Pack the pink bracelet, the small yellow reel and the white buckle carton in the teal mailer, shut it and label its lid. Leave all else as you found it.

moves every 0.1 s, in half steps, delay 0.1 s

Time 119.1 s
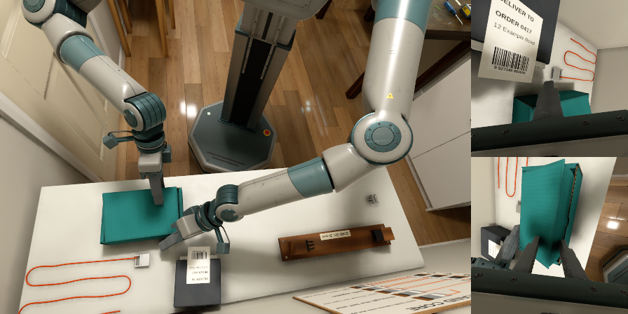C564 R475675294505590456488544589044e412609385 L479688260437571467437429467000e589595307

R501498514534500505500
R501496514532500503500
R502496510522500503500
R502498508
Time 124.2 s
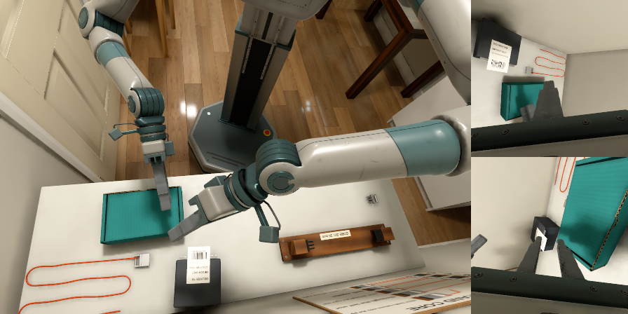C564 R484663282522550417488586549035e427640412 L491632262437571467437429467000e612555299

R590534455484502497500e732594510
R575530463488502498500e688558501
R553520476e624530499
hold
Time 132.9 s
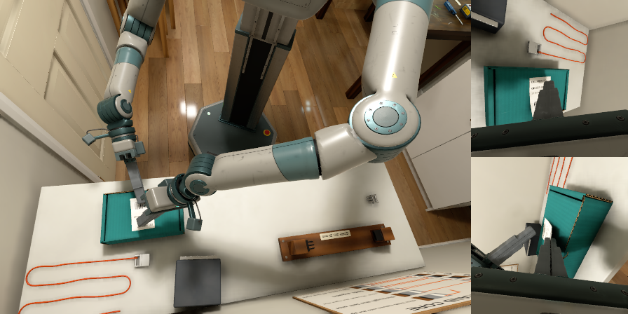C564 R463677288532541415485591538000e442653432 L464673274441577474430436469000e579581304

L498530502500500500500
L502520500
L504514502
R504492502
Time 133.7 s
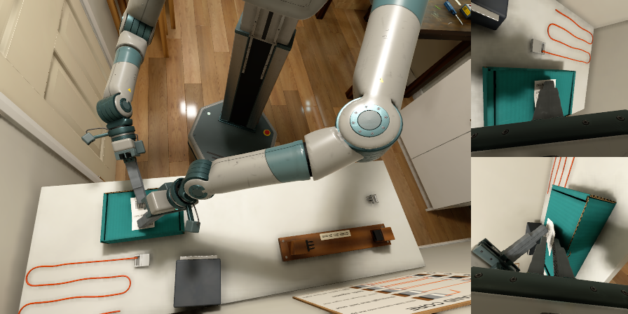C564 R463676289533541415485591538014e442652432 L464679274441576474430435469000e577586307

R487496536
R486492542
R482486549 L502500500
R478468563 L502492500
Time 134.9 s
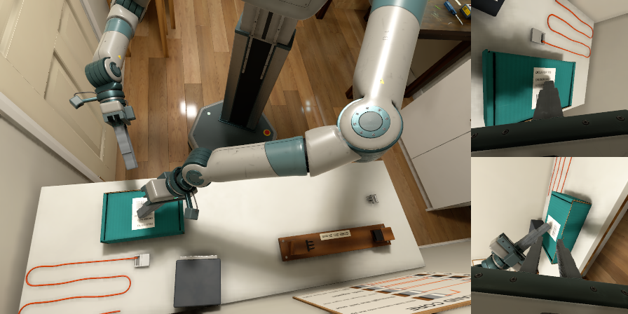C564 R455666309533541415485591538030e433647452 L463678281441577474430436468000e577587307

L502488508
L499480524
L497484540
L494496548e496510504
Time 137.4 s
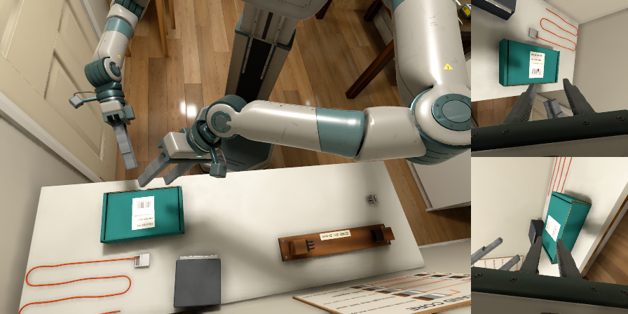C564 R455666310533541415485591538030e432647452 L474647295441576473430436468060e594569300

hold
hold
hold
hold
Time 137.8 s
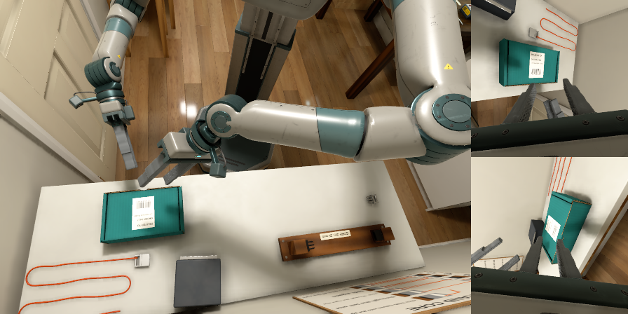C564 R455666310533541415485591538030e433647452 L474647295441577473430436468060e594569300

hold
hold
hold
hold
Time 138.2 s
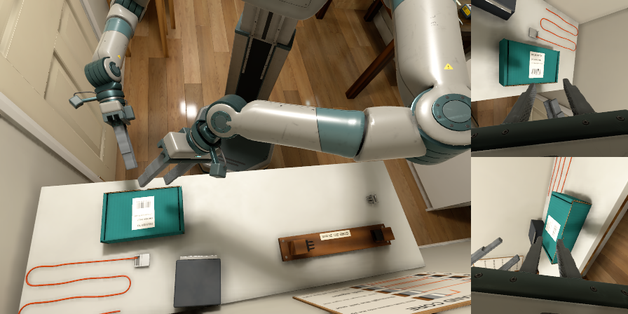C564 R455666310533541415485591538030e433647452 L474647295441577473430436468060e594569300

done
